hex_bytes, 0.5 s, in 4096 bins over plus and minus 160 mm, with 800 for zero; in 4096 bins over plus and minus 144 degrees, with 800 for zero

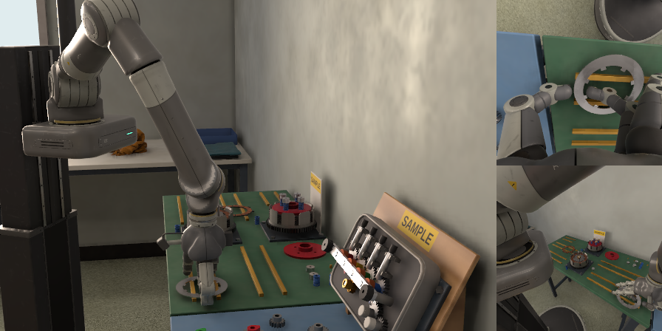R -103 585 1250, -1 100 3, -18 -3 98, 24, tips 0 -25 158, 30 122 159, 0 22 160, -30 120 161. Base. Camera 594, 0 22 98, 100 1 0

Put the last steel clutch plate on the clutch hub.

800800800800800800EEC8008527FF8007F180E8007997FF8008087FC800800800
